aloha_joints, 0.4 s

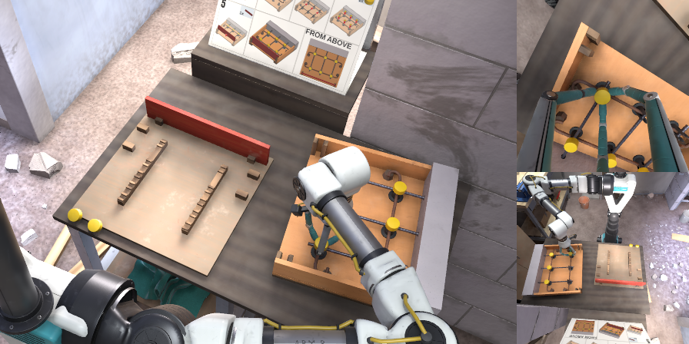R joints 124 75 -122 125 93 -83 44, 479 -374 76, 0 0 -100, 100 7 0, 26, tips 0 -21 199, 16 9 199, -16 9 199. Torso joints 282. Base. Camera -187 -400 1243, 55 16 -82, 37 -93 6
[2.161, 1.307, -2.127, 2.190, 1.623, -1.441, 0.770, 0.15, 0.000, -0.021, 0.199, 0.016, 0.009, 0.199, -0.016, 0.009, 0.199, 0.282, 0.000, 0.000, 0.000]

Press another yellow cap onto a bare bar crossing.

[2.134, 1.305, -2.135, 2.183, 1.600, -1.416, 0.768, 0.06, 0.000, -0.011, 0.196, 0.002, 0.002, 0.195, -0.003, 0.002, 0.195, 0.281, 0.000, 0.000, 0.000]
